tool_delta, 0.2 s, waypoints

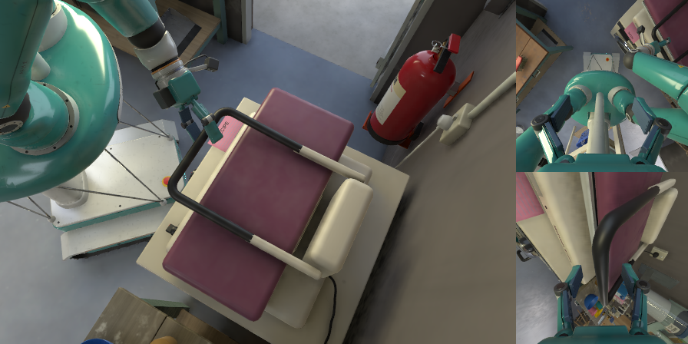R -95 653 334, 45 63 -63, 59 -74 -32, 65. L -262 280 583, 0 100 0, 28 0 -96, 96. Camera 827, 2 93 37, 100 -2 0

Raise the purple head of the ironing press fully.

R500500499500500500500 L500500500
